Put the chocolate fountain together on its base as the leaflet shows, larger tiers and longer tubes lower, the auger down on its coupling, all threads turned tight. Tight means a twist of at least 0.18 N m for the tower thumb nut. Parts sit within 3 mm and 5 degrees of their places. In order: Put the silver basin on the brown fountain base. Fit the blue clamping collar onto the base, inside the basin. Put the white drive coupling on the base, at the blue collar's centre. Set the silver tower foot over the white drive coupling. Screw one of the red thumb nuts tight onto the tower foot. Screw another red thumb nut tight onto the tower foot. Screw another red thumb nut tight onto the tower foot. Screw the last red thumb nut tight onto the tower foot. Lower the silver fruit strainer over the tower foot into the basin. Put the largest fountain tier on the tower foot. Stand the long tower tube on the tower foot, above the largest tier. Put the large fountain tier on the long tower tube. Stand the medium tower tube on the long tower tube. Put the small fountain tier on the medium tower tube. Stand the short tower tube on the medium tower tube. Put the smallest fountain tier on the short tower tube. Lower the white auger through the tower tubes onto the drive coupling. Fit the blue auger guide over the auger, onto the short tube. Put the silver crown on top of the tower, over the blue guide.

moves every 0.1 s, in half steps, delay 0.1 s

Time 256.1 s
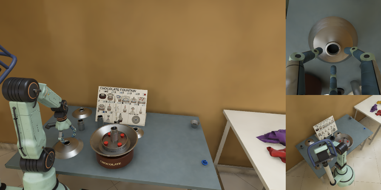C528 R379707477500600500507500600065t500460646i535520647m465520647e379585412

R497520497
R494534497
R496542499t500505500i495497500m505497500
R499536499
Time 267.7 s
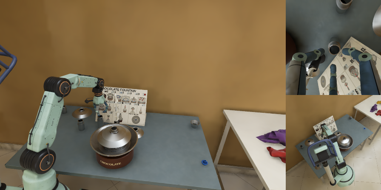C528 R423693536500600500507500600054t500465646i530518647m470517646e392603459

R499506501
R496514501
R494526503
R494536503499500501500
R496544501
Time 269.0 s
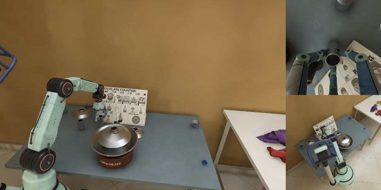C528 R422705536500600500507500600038t500472647i522513647m476514647e393606463

Rt500515494i481489490m518489491
Rt500524488i471483480m529483482
Rt500526487i468482478m531482480
Ri470482479
hold
R500496500
R500486500
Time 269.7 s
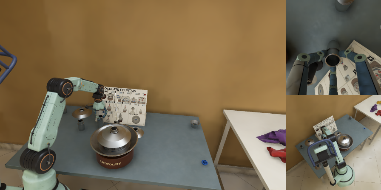C528 R422705536500600500507500600034t500474646i520513646m478512646e393606463

R500472500
R501446496
R503420491
R508404483
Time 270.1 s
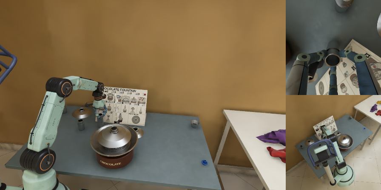C528 R422699536500600500507500600034t500474646i520513646m478512646e393605461

R514400472
R521406459
R527412443i471480480
R532424433
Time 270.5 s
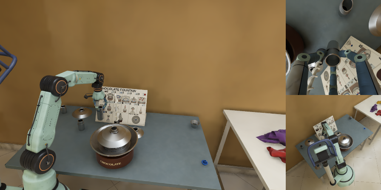C528 R426676528499600500507500600034t500474646i520513646m478512646e390597449

R534432427
R537436425
R538438423
R540438419
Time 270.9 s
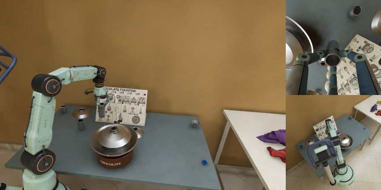C528 R433663515499600501507499600034t500474646i521512646m478513646e388593441

R537442419
R538446417
R543448416
R545454413
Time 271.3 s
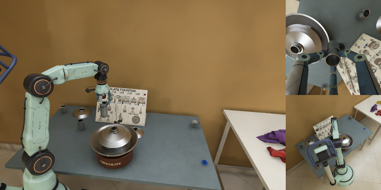C528 R441650497499600501507499600034t500474646i521512646m478513646e383589432

R550462412
R554474410
R558486414
R557502421
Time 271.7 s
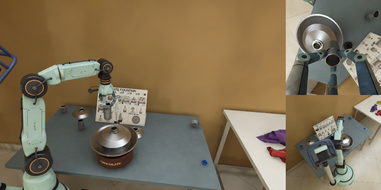C528 R452642478499600501507499600034t500474646i521512646m478513646e381588429

R551518436
R535526458
R515526481
R504516496
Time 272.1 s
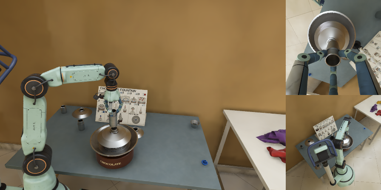C528 R463645464499600501507499600034t500474646i521512646m478513646e383588429

hold
hold
hold
R500500500499500499500
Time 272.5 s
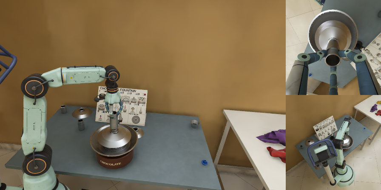C528 R463647464499600500507500600034t500474646i521512646m478513646e383588429

R499504499
R499508499
R499508499
R500508500
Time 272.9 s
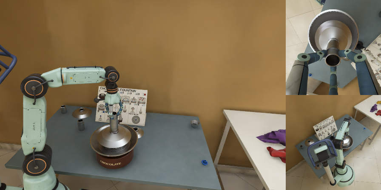C528 R463648464500600500507500600034t500474646i521512646m478513646e383588429

R500508500
R500508500
R500510500
R500510500
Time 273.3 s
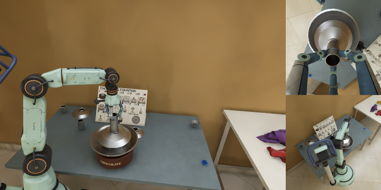C528 R463650464500600500507500600034t500474646i521512646m478513646e383588429

R500508500
R500508500
R500508500
R500508500
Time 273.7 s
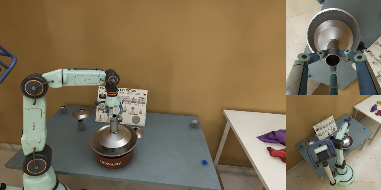C528 R463652464500600500507500600034t500474646i521512646m478513646e383588429

R500510500
R500498500
hold
hold
hold
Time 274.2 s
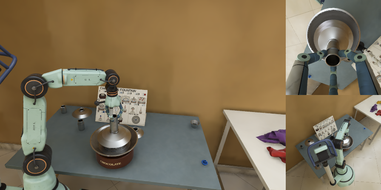C528 R463652464500600500507500600034t500474646i521512646m479513645e383588429

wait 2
R500500500t500519491i477484486m522486487
Rt500507498i492494497m508495497
Rt500499500i501500500m499500500
Rt500497500i502502500m498502500
Rt500496500i504502500m496502500
Rt500494500i507504500m495503500
Rt500496500
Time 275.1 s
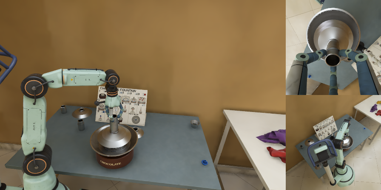C528 R463652464500600500507500600041t500470646i524513646m476514646e383588429

Ri504502500
Ri501501500
hold
hold
R500488500t500493501i506504500m494503501
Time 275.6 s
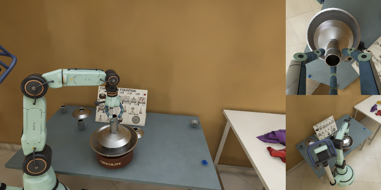C528 R463652464500600500507500600051t500466646i529517647m472517646e383588429

R500470500
R499444501t500495500i505503500
R493428507
R474454533500502500500
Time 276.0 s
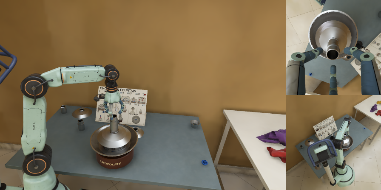C528 R462644464500600500507500600063t500460647i534520647m466519647e383588429

R453494563501504501500
R440524579503504500500
R439540580503504500500
R439546580503506500500
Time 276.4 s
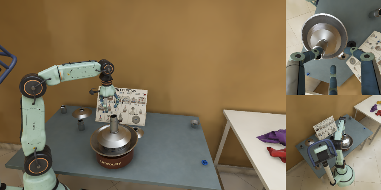C528 R452643477501600500510500600064t500460646i535520647m466519647e381588428

R439546583504506501500
R438546582504504501500
R439546580504504501500
R439546580504506501500
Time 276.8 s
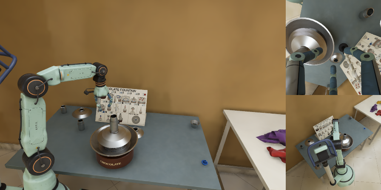C528 R439653495501600501514499599064t500460646i535520647m466519647e380588429

R439546580
R439546580503504503500
R440546581504506501500
R440546581504506501500
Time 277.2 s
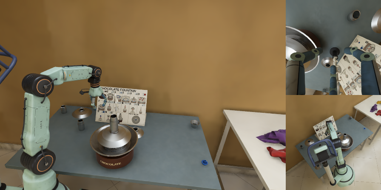C528 R425663512500600502517498598064t500460646i535520647m466519647e383590434

R439546580504504501500
R439548580504504501500
R439548583504506501500
R439548583
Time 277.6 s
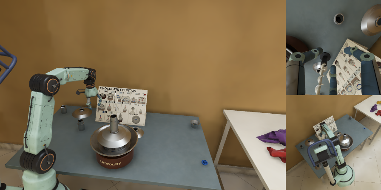C528 R412673529500600504521496598064t500460646i535520647m466519647e385594444

R440546581504504501500
R439546580504506501500
R439546580
R439548583504504501500
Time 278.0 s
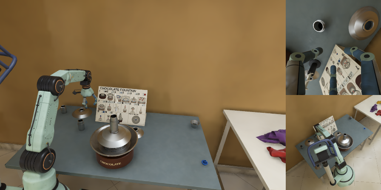C528 R399682547500600505525495597064t500460646i535520647m466519647e385601457

R440548581504506501500
R439546580504506501500
R438548582504504501500
R438548582504504501500
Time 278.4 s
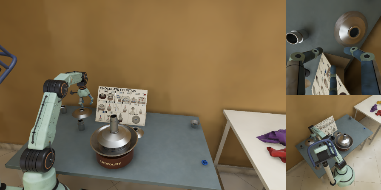C528 R385692564500600507529493596064t500460646i535520647m466519647e382613472

R442548580503506500500
R447550571
R456550560504504501500
R474542536
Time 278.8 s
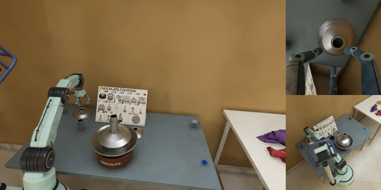C528 R373703580500600507532493595064t500460646i535520647m466519647e377632487

R492532514501500501500
R500518503
hold
R500500500
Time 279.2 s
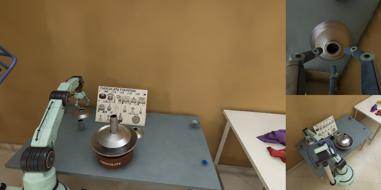C528 R371708583500600508532492594064t500460646i535520647m466519647e375640491

hold
R500502500
R496508499
R492516500
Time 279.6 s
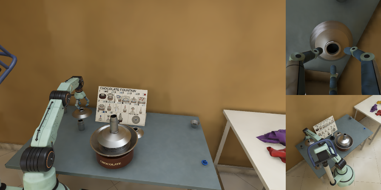C528 R371709583500600508532492594064t500460646i535520647m466519647e375640491

R493530502
R494542500t500505500i496497500m505497500
R497536500
R499524501i496497500m505497500
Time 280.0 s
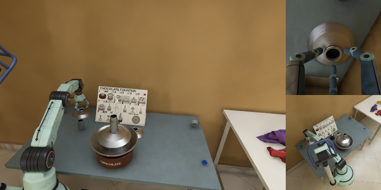C528 R369716583500600508533492594059t500462646i533519647m468518647e374641491

R500514500t500504500i495498500m505497500
Rt500504500i495498500m501500499
Rt500504500i499500500
Rt500505500
hold
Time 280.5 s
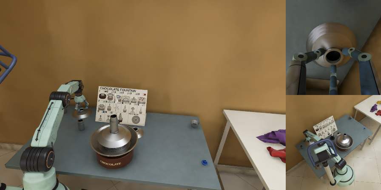C528 R369717583499600508532493594054t500466647i530518647m470518647e374642492

Rt500505500m500499500
Rt500505498i492495497m507496498
Rt500516494i479488491m520488492
R500502503t500525489i468481483m531482484
R500492503t500527489i467481482m533481482
R500476500t500526489
R500450500m529484485
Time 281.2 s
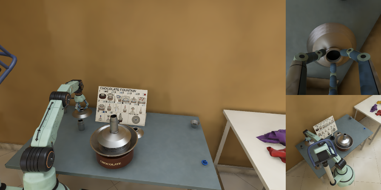C528 R369716583500600508533492594039t500474644i524513645m475514645e374642492

R500424500t500515494i482490490m518490490
R504404493t500509498i488495496m511495496
R507420487t500489509i511508512m489508511
R504458493t500493507i510507510m491507510
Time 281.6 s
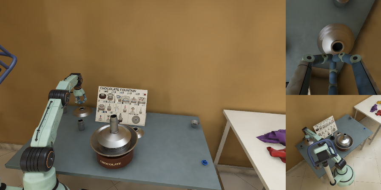C528 R370699582500600509532492594000t500491640i505502637m494502638e374638490

Rt500502505i507505508m493505508
Rt500504504i500500503m500500503
R500500500t500469505m504498500
Rt500457499i495497500m505497500
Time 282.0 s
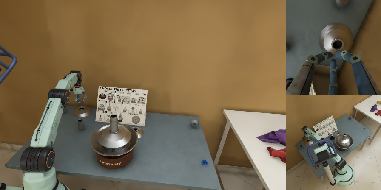C528 R370696581500600509532492594012t500488648i513507647m487508647e375636489

Rt500489498i503502500m497502500
R500500500500506500500t500509496i515509500m485509500
R499500501501512501500t500514498
R497502503501520501500t500495499i520512500m480511500
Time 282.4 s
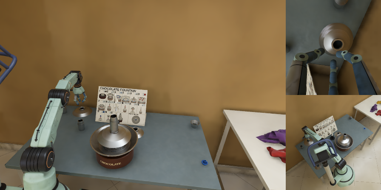C528 R370696581500600509535492593034t500468648i518510647m482511647e375636489

R499504504500528503500t500491499
R499504504501534504500m491505500
R499504504501536504500
R496504504501536504500
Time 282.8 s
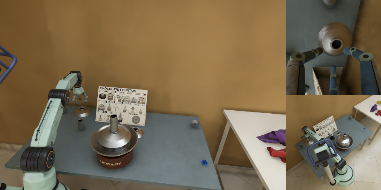C528 R369697582499600509555492583063t500460646i534520647m466519647e374637489

R497506506500536503500
R497504506500538503500
R497504506501538504500
R496504504501538504500
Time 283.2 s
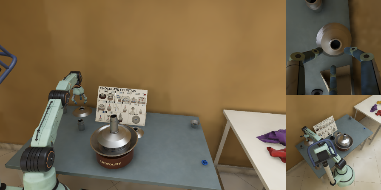C528 R369698583500600510576494565064t500460646i535520647m465520647e374639490

R497504503501538504500
R496504504501538504500
R497504506501536504500
R497506506501536504500
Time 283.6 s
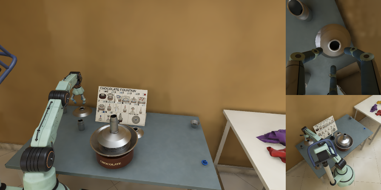C528 R368699584499599511592496540064t500460646i535520647m465520647e374640491

R499504504501536504500
R497504503501536504500
R496504504501536504500
R496504504501534504500
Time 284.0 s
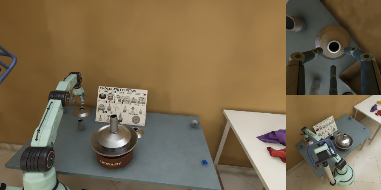C528 R368700585499599512599499514064t500460646i535520647m465520647e373640491

R499502504500530503500
R500500503500520503500
R499502501500512503500
hold
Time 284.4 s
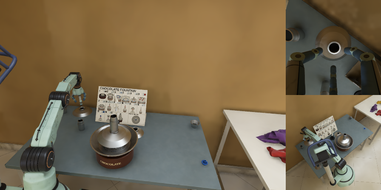C528 R367700586499599512600501495064t500460646i535520647m465520647e373642492

hold
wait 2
R501508501
R503520503
R506538506
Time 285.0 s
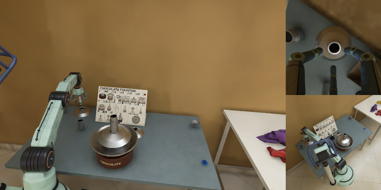C528 R367701586499599512600502493064t500460646i535520647m465520647e373642492

R506554508501500499500
R504560507
R501556504t500505500i495497499m505497499
R501542501
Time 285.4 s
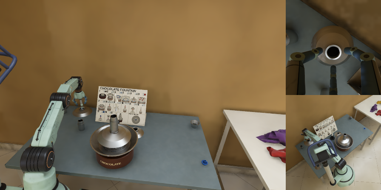C528 R368712587500599512600501493064t500460646i535520647m465520647e374645493

R501528501i495497500m505498500
R501512501t500505500i496498500m504498500
Ri496498500
Rt500499500i499499500
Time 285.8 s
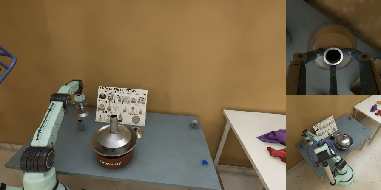C528 R368717587500599512600501493054t500465647i530517647m470517646e374646494

Rt500499500
hold
hold
R499506501t500502500i498499500m501501501
Rt500507499i492496498m507497499
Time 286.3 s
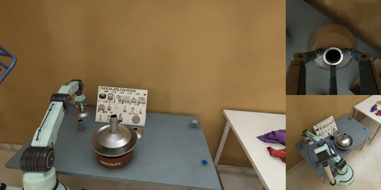C528 R368717587500599512600501493054t500464647i529517647m470517646e374647494

R500504503
Rt500506498i491495497m508496498
Rt500506498
Rm507496499
Ri493496498
Rm506496499
hold
hold
R499504501
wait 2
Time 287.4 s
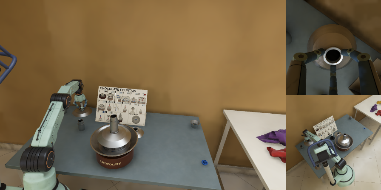C528 R368717587500599512600501493049t500466646i527516646m471516646e374646493

hold
R500502500
hold
hold
hold
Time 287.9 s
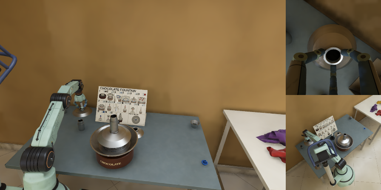C528 R368717587500599513600501493049t500466646i526516646m472516646e374646493

hold
Rt500503499i497498499m503498499
Rt500499500i501500500m501500500
Rt500498500i502501500m498501500
Rt500496500i504502500m496502500
Rt500494500i507504500m494503500
Rt500496500i508504500m494504500
Ri505503501m494504501
